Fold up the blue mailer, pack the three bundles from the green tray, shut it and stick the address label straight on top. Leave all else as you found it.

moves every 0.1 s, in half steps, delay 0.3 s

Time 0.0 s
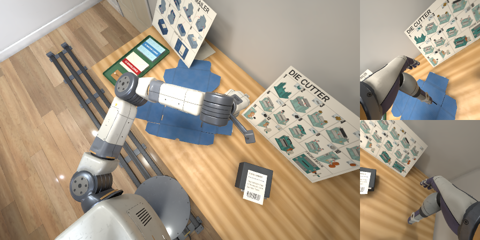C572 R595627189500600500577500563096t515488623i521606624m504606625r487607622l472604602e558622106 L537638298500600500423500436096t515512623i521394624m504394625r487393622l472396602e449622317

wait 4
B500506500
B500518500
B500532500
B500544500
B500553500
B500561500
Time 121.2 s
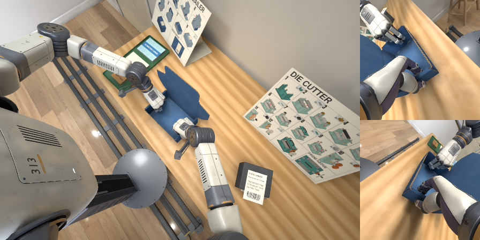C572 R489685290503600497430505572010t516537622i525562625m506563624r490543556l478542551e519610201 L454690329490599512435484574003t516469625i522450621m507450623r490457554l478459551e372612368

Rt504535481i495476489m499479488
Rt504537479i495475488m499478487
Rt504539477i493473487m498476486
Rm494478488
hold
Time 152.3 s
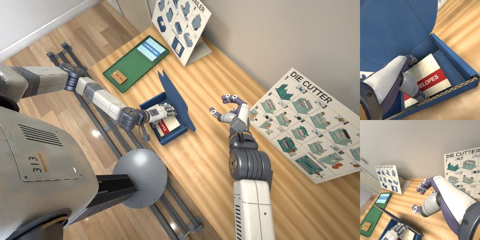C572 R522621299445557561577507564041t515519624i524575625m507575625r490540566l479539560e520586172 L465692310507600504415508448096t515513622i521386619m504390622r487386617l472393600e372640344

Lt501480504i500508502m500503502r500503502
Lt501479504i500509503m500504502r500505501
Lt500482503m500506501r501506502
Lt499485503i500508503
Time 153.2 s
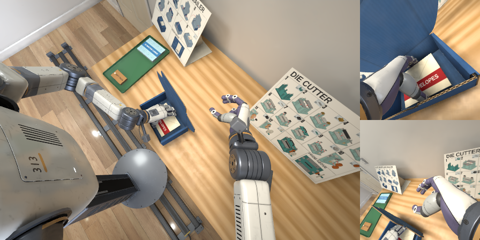C572 R522621299445557561577507564041t515519624i524575625m507575625r490540566l479539560e520586172 L465692310507600504415509449096t516511622i521389621m504390622r487389620l472394601e372640344

Lm500499499
Lt500501500
hold
Lt501501500
Lm500498499
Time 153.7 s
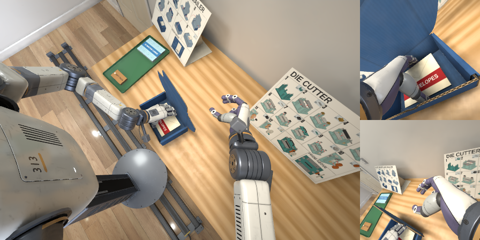C572 R522621299445557561577507564041t515519624i524575625m507575625r490540566l479539560e520586172 L465692310508600504415509449096t516511622i521388620m504389623r487388619l472393600e372640344

Lt500504499i500500501r500502500l500499500
Li500501502
Li500502502
Lt499500500i500501500m500499500l500502502
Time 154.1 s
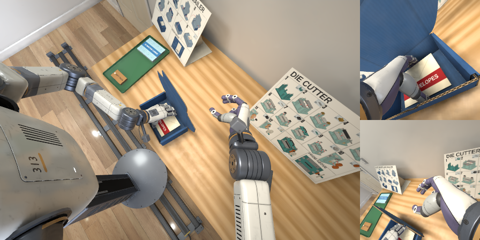C572 R522621299445557561577507564041t515519624i524575625m507575625r490540566l479539560e520586172 L465692310508600504415509449096t516512622i521388620m504389622r487388620l472393600e372640344

Lt500491502i500504501m500501501
Lt500484503i500507502m500503501r500502501
Lm500504501
L500494500502500498500t500485503i500508502m500506501r500503501l500499500
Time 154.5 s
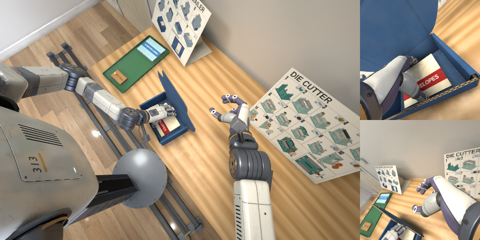C572 R522621299445557561577507564041t515519624i524575625m507575625r490540566l479539560e520586172 L465692310508600504415509449096t515512622i521388621m504389623r487389619l472393601e372640344

L500486500504500496500r500504501
L498480500503502494500
L498480500503502494500
L498486500t500483503
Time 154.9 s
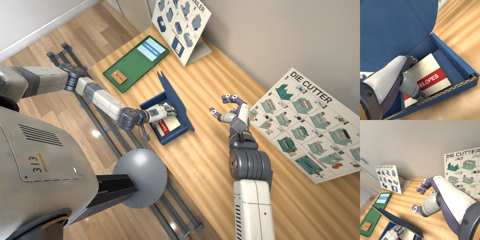C572 R522621299445557561577507564041t515519624i524575625m507575625r490540566l479539560e520586172 L465691310508600505415510449096t516511623i521389621m504389623r487389619l472395602e372640344

hold
hold
L500500500t499483503
Li499508503
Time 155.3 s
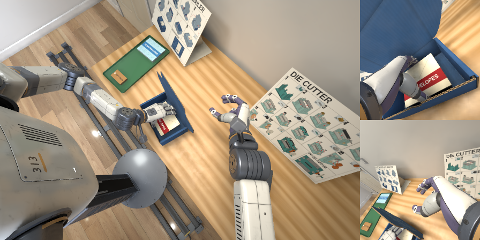C572 R522621299445557561577507564041t515519624i524575625m507575625r490540566l479539560e520586172 L465688310512599507415514450096t516511623i521389620m504389623r487389619l472395602e371639344

hold
hold
L500508500498500502500
L502516500496502504500t499485503i500507503m500505501r501502501
L502522500497502506500t499486502i500507502
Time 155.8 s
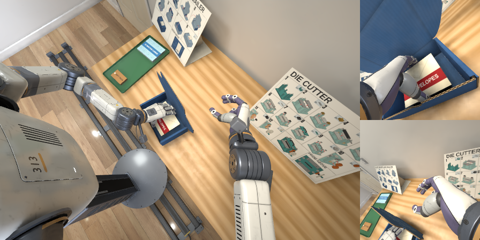C572 R522621299445557561577507564041t515519624i524575625m507575625r490540566l479539560e520586172 L465688310512599507415514450096t516511623i521389621m504389623r487389619l472395602e371639344

L502522502497502506500t499490502i500505502m500503501
Lt500497501i500502500m500501500r500501500
Lt500501499i500499499m500499499r500499499l500499499
L500504500t500502499i500498499m500498499r500498498l500498498
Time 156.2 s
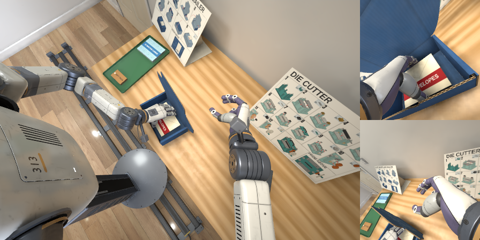C572 R522621299445557561577507564041t515519624i524575625m507575625r490540566l479539560e520586172 L465691310508600505414509450096t516511623i521389621m504389623r487389620l472395602e371640344

Lm500498498
Lm500498499
Ll500499500
Lt500503499i500503502m500497499
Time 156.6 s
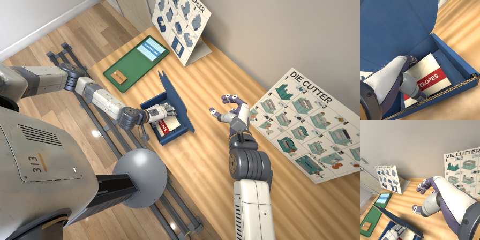C572 R522621299445557561577507564041t515519624i524575625m507575625r490540566l479539560e520586172 L465692310508600504414509450096t516511622i521387620m504389623r487388618l472394601e371640344

L500500500e505496506
L500492500502500498500
L500482500504500496500t501504499i500503501
L498474500503500494500t501503498m500496498
L498476500503500494500m500495498
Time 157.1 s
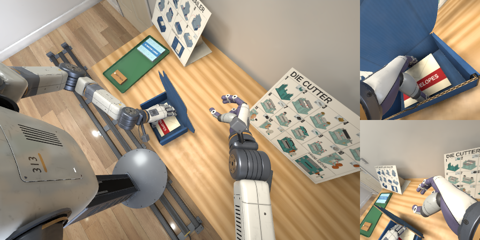C572 R522621299445557561577507564041t515519624i524575625m507575625r490540566l479539560e520586172 L465692310508600504414509450096t516512622i521387621m504389622r487387618l472392600e371639344

L498484500t501503498i499503500
Lm499493497
Lt501504499
Li500502501m499492497
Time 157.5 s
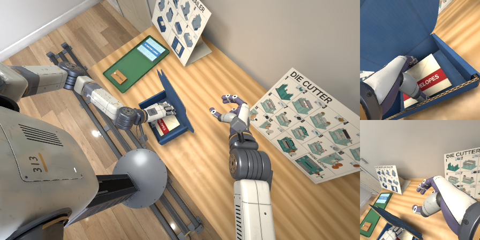C572 R522621299445557561577507564041t515519624i524575625m507575625r490540566l479539560e520586172 L465687310512599507414514451096t516512622i521389621m505390622r487387618l472393600e371639345

hold
Lt500504499i500503502m500491497
hold
L500502500m500491497
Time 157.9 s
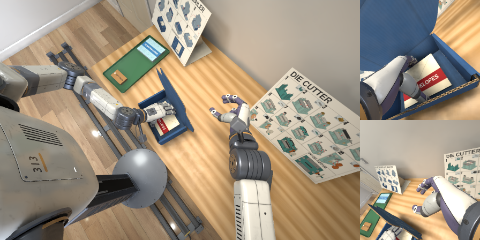C572 R523621299445557561577507564041t515519624i524575625m507575625r490540566l479539560e520586172 L465687310512599507414514451096t516513622i520389620m504390622r487387618l472393600e371639345

L502510500t501505498
L502518500498500502500m499491497
L502522500498502502500
L500518500i500504501m499490496
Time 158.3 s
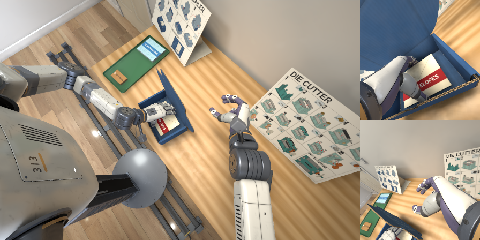C572 R522621299445557561577507564041t515519624i524575625m507575625r490540566l479539560e520586172 L465687310512599507414514451096t516512622i520389621m504388622r487387618l472393600e371639345

Lt501506497
Lt501506498
Li500504502m499489496
Lt499500500i500501501m500496499r500505503l500502501
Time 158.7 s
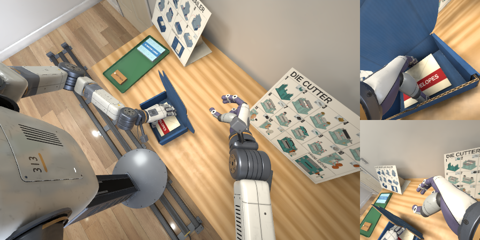C572 R522621299445557561577507564041t515519624i524575625m507575625r490540566l479539560e520586172 L465691310511599506414512451096t516513622i520389621m504389622r487387618l472393600e370639344

Lt500490502i500505502m500501500
Lt500481503i500510503m500505501
Lt500481503r500502501
L500498500502500498500t500480503i500511503m500505501r500503501l500501501
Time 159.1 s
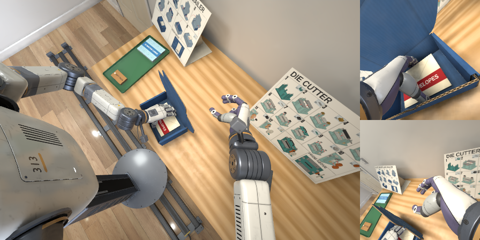C572 R522621299445557561577507564041t515519624i524575625m507575625r490540566l479539560e520586172 L465691310511599506413512451096t516513622i521389621m504389622r487388618l472393600e370639344

L500494500505500491500
L500490500509500485500
L498490500510500481500t500482503
L500490500510500481500e486502497
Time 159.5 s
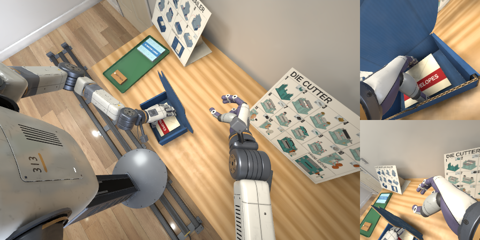C572 R522621299445557561577507564041t515519624i524575625m507575625r490540566l479539560e520586172 L465691310511599506414513451096t516511622i521390621m504390622r487389620l472395601e370639344

L500490500510500481500t500484503i500509503m500504501e488502497
L502492500509500485500t500491502i500505502m500502501r500501500
L500496500t500499500i500501500m500501500r500501500
Lt500502499i500498499m500498499r500498499l500498499
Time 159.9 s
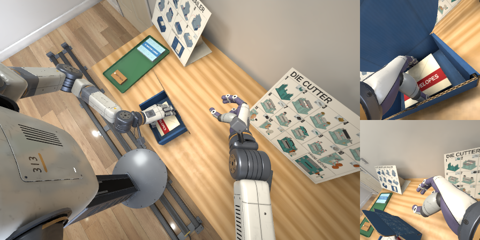C572 R522621299445557561577507564041t515519624i524575625m507575625r490540566l479539560e520586172 L465689310522597512416525452096t516511622i521390621m504390623r487390620l472396602e367640343

Li500498498m500498498r500498499l500497498
Lr500498499
hold
Lt500501499i500502501m500501500
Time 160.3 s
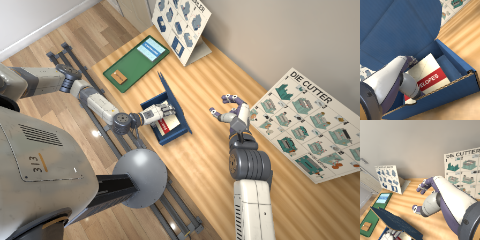C572 R522621299445557561577507564041t515519624i524575625m507575625r490540566l479539560e520586172 L466688311528595516417532454096t517512622i521389621m504389622r487389619l472395602e366640343

hold
hold
Lt499502499
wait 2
Lt499496503i501506504m500507504r500510503l500505503
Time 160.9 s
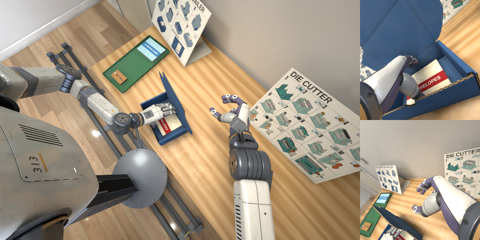C572 R522621299445557561577507564041t515519624i524575625m507575625r490540566l479539560e520586172 L466688311528595516418533454096t516513621i521390620m504389621r487387618l472394601e366640343

Li500507504m500509504
Li500508505r500504502
Lt500494501i500502500m500499500r500502501l499500500
Lt500484503i500507502m500502501r500502500
Lt500475504i500512503m500506501r500506500l500501501
Lt500503500i500499500m500503501r500502500l500499500
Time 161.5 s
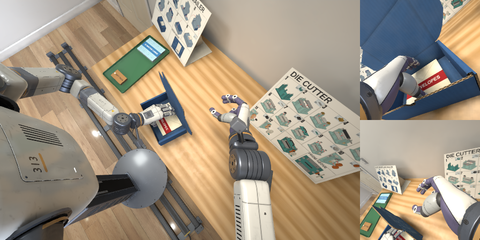C572 R522621299445557561577507564041t515519624i524575625m507575625r490540566l479539560e520586172 L466688311528595516418532454096t515510624i521396624m504397625r487396621l473399604e366640343

Lt500511498i500493498
Lt500517496
Lt500512497
L500492500
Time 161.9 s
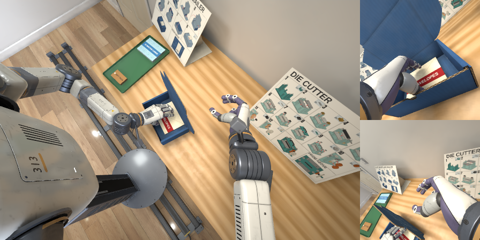C572 R522621299445557561577507564041t515519624i524575625m507575625r490540566l479539560e520586172 L466688311528595516417532454076t515495627i521408628m504400626r487399621l472400605e366640343

L500476500
L500454500t501501500
L498430498496502504500t500498501
L489418509495504511500t500496501e507472535
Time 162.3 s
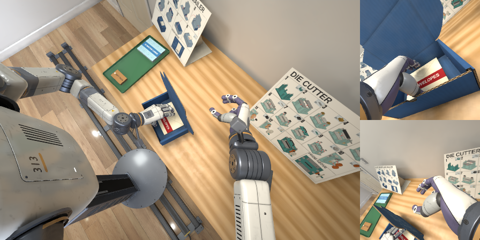C572 R522621299445557561577507564041t515519624i524575625m507575625r490540566l479539560e520586172 L466687311528595516417532454096t515513623i521401626m504398626r487398621l472400605e366640343

L477418530493504513500t500495502e497456551
L463436556493502513500
L451464577493496511500
L444486591495492507500
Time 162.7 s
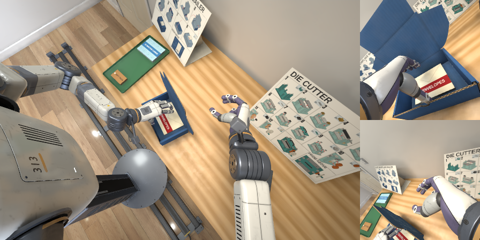C572 R522621299445557561577507564041t515519624i524575625m507575625r490540566l479539560e520586172 L464673312524596513415528454096t515511623i521401626m504398626r487398621l472400605e367635350

L442494596496492504500e422424543
L445494597497492506500e423416541
L447494599497492506500e429414533
L445494599497490506500e428416523
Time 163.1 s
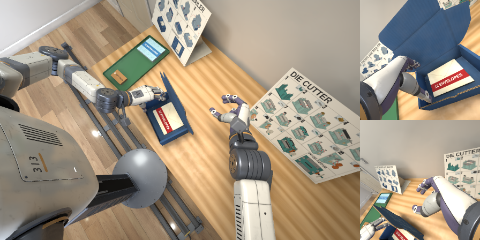C572 R522621299445557561577507564041t515519624i524575625m507575625r490540566l479539560e520586172 L456667325518598510415521451094t515509624i521401626m504398626r487398621l472400605e357626357

L443494598496490504500e433414516
L449496599496492504500i500496499m500499500r500499500l500498499
L459500604497492506500
L476506609497490506500t500502499i500495498m500497499r500497500l500497498
